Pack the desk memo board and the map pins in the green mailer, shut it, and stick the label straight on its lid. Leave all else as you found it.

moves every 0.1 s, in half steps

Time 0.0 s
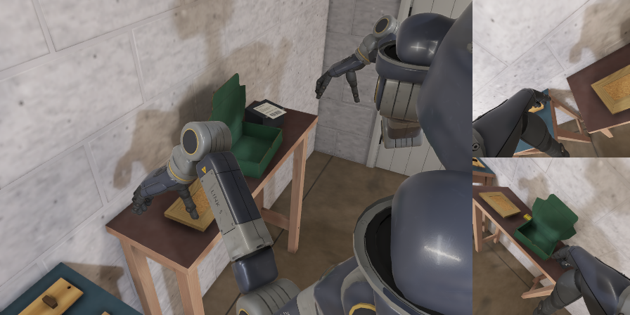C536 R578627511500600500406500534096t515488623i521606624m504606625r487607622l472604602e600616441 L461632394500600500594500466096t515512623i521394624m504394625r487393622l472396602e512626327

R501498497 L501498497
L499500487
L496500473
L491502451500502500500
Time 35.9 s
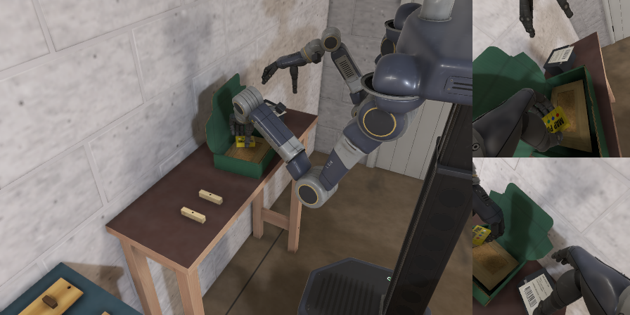C536 R537637557475597506406474524096t515488623i521606624m504606625r487607622l472604602e617659546 L505664511494600502507503400038t515482625i521428625m504428625r488428622l472432609e551657439

L509554549497498488500
L505552529
L503544512499500498500
L502534504
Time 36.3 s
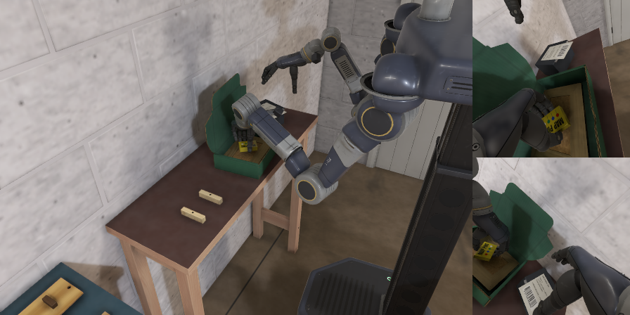C536 R537638557475597506406474524096t515488623i521606624m504606625r487607622l472604602e617659546 L507676519500600499508499400038t515482625i521428625m504428625r488428622l472432609e552657441

L501526502t499491498i500505499m500503499r500501500
L502516499t500497500i500501500m500501500
L501506497t500501500i500499500m500499500r500499500l500499500
Lt500502500i500498500m500498500r500497500l500497500
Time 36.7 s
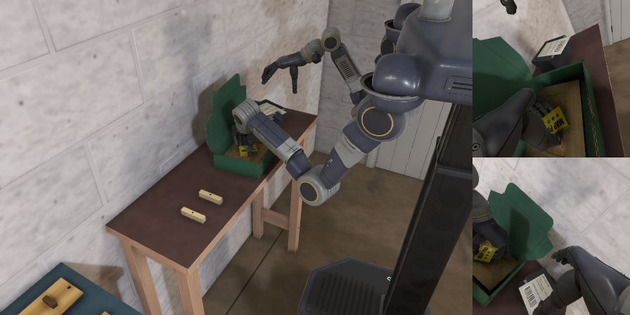C536 R537638557475597506406474524096t515488623i521606624m504606625r487607622l472604602e617659546 L507680520500600500508500400041t515483625i521428625m504428626r488428622l472432609e553658440

Lt500503500i500496500m500496500r500496500l500496500
Lt500504500i500495500m500495500r500494500l500494500
Lt500506500i500492500m500491500r500491500l500485500
Lt500504500
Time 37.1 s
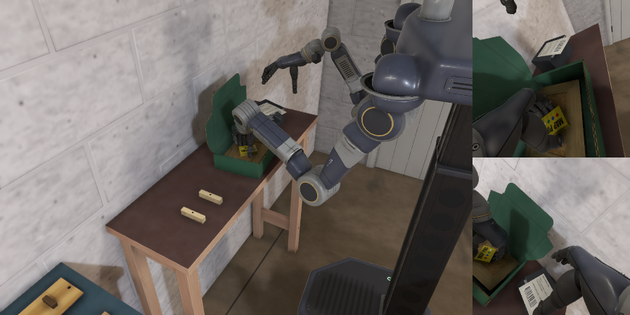C536 R537638557475597506406474524096t515488623i521606624m504606625r487607622l472604602e617659546 L507680519500600500508500400051t515488625i521421625m504421626r488421622l472423610e553658440

Lt500502500
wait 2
Lt500499500
L499498498
hold
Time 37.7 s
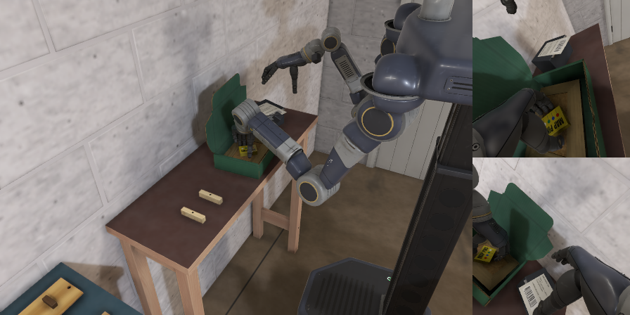C536 R537637557475597506406474524096t515488623i521606624m504606625r487607622l472604602e617659546 L507680520500600500508500400056t515489625i521418625m504417626r488417622l472415609e553658440

hold
Rt500501500i500499500m500499500r500499500 L503496497
R500498500t500509501i500491501m500491500r500491500l500493504 L504482494
R498496501499502503500t500512501i500487501m500488500r500488500l500491505 L506466489
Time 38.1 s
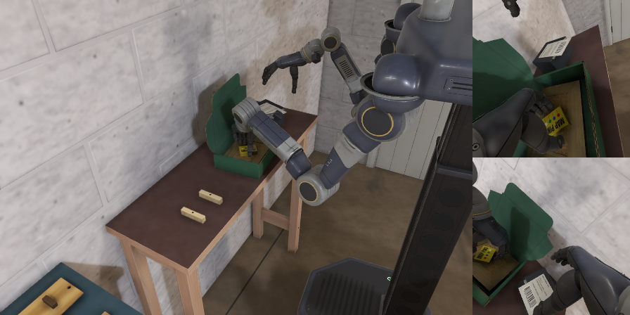C536 R537637557475597506407474524091t515494624i521599625m504601625r488601622l472601604e617658546 L507677519500600500508500400056t515489625i521418625m504417626r488417622l472415609e552658440

R496494502496502506500t500515501i500486501m500488500r500488500l501491504 L507446486503496501500
R496492502494502507500t500513500i500488500m500488500r500488500l501490504 L509434482503492501500t500504500i500495500m500496500r500496500l500496500
R495492504494504507500t500512500i500489500m500488500r500488500l500492502 L509438482503484503500t500513500i500487500m500488500r500487500l500489497
R494492507493504508500t500513500i500489500m500488500r500488500l500487502 L509452485505476502500t500520499i500483501m500480500r500482500l500484494
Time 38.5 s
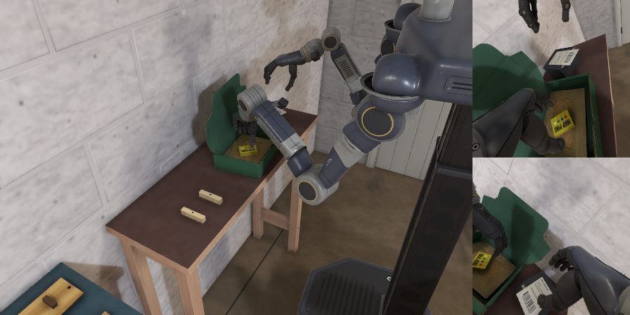C536 R535636558470595503409471528059t515510624i521583626m504585625r488585622l473588609e617659545 L508664516498600503518503402073t515497625i521408626m503409626r488408622l472407608e552657440

R494492505493502508500t500512500i500488500m500488500r500488500l500487500 L508464490506470504500t500519498i500482498m501481499r500481500l500487494
R495492504495504509500t500510500i500488500m500488500r500488500l500489500 L506472493507468506500i500490498l500491496
R495492504495504509500t500509500i500488500m500488500r500488500l500490500 L506474493507466506500
R494490505494504507500t500509500i500494500m500493500r500495500l500495500 L507476492507464506500m500499500
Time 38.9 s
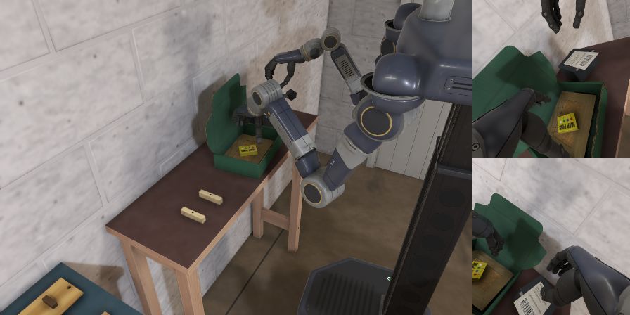C536 R533634560464593499411466532031t515523625i521568626m504570625r488570622l472573609e617659544 L509658514493600507542509410096t515512623i521397625m504394625r488393622l472396602e556659439

R494492505493504508500t500503500i500496500m500495500r500495500l500495500 L507476492507466506500
R494492505493502508500t500503500m500496500r500497500l500496500 L506474493507466506500
R494492505494502507500t500503499i500496499m500498499r500497500 L506474493507466506500
R494492505495504509500t501511497i500494498m500497499 L507474492507466506500
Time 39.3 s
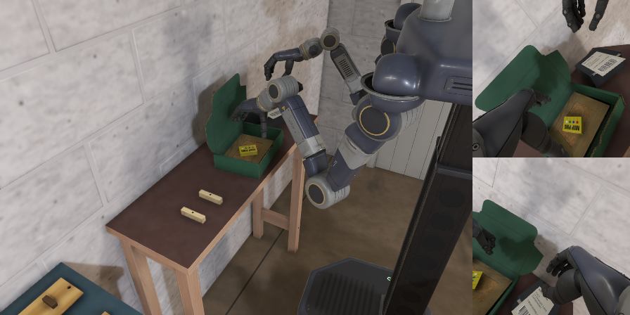C536 R531633562459591495414463535022t515528624i521564625m504566625r488566622l472568609e617660543 L510652513487599510564516425096t515512623i521396625m504393625r488393622l472395602e559660439

R495492503493504510500t500502500i500498500m500499500 L507476492507464506500
R495492504494504507500t500505499i500498500m500498500 L507476492507464506500
R494492505494504507500t499496502i500503501m500501501 L506474493509466505500
R494492505493504510500t500497501 L504472494510468507500
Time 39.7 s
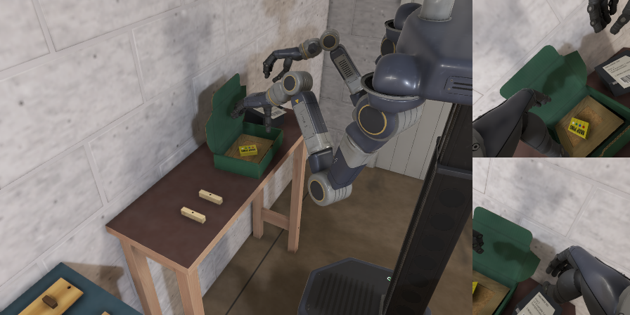C536 R529631563453588492418459540018t515531624i521563625m504565625r488566622l472568609e617660542 L511647512480597512581523446096t515512623i521396625m504393625r488393622l472395602e561660441

R494492505493502510500m500501500 L502470495509472509500
R495492504494502507500 L501466497509478515500
R495490503494504507500t500499500i500501500 L496460500513488523500
R493492503494504507500 L491454500513496529500
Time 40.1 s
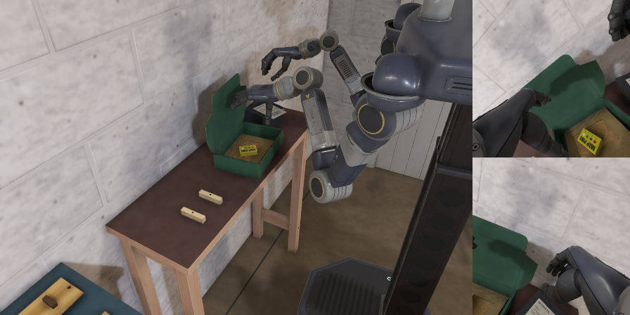C536 R528629564447584489421457544021t515528624i521565625m504565625r488566622l472568609e617660541 L510638512465592517583539461096t515512623i521396625m504393625r488393622l472395602e562660442

R493492503494504507500 L487452500514498531500
R495492504493504510500 L482450504514500531500
R495492504493504510500 L472452511513500529500
R494492505494502507500 L458454519513500527500
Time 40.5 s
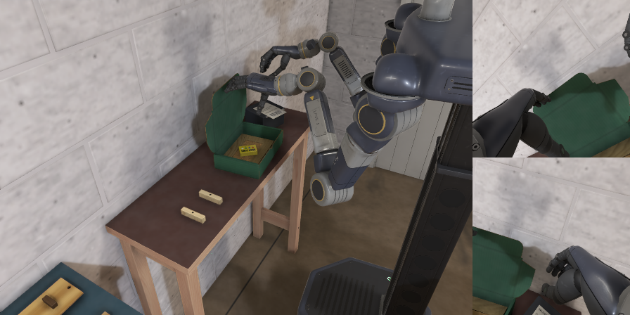C536 R526628566442580487425454548022t515528624i521565625m504565625r488566622l472568609e618661540 L503627515445579526572561467096t515512623i521396625m504393625r488393622l472395602e562661440

R493492503494502507500 L443466529510500522500
R493492503494504507500 L436482532507500515500
R493492503494504507500 L436500529
R495494503494502507500 L445516523
